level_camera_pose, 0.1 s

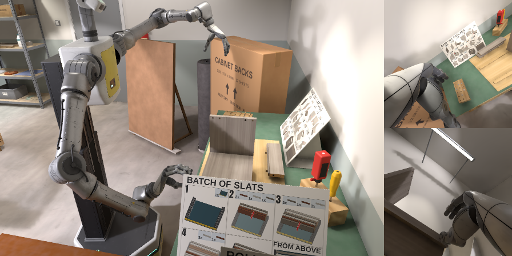R -33 662 869, 98 -1 -19, -1 -100 2, 40, tips 14 22 134, 25 78 135, 7 79 136, -11 79 131. L 124 322 1593, -17 99 0, -97 -17 18, 104, tips 9 10 133, 25 -112 134, 7 -113 135, -11 -114 132. Base. Camera 1509, -1 45 89, 100 3 0
R492665467598499481499400502040t500500500i500500500m500500500r500500500 L531581648483599500403483518104t500500500i500500500m500500500r500500500 B500500500

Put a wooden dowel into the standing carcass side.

R492665467598498481499400502041i500501500 L531581648483598500403483518104
